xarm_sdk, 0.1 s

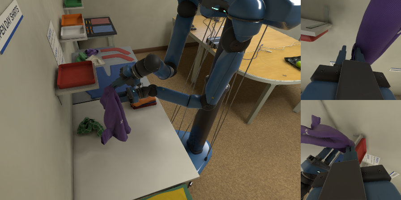R 584 74 488, 75 -30 -59, 59 -11 80, 3. L 588 30 359, 100 3 0, -3 100 0, 30. Base. Camera 652 769 1023, -25 -69 -68, -95 32 3
right.set_servo_cartesian([584.3, 73.9, 488.3, 126.5, 5.2, 72.3])
right.set_gripper_position(24)
left.set_servo_cartesian([588.1, 30.1, 359.2, 55.8, 89.7, 57.5])
left.set_gripper_position(270)
base.move(0.0, 0.0, 0.0)

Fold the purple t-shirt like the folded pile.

right.set_servo_cartesian([583.7, 74.2, 488.8, 126.5, 5.1, 72.3])
right.set_gripper_position(2)
left.set_servo_cartesian([588.0, 30.2, 359.6, 54.3, 89.7, 56.0])
base.move(0.2, 0.2, 0.0)
